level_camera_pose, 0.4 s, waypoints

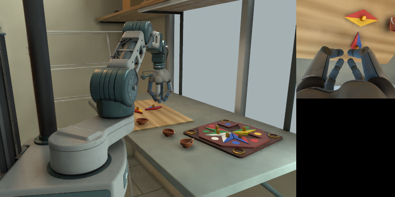R 57 293 1211, 3 99 12, 21 -12 97, 24, tips 0 -22 158, 21 0 158, 0 21 158, -21 0 157. Base. Camera 368, 0 23 97, 100 2 0
R514573553503599512521488597024t500500500i500500500m500500500r500500500 B500500500

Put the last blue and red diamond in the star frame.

R506575568504599515527485595024
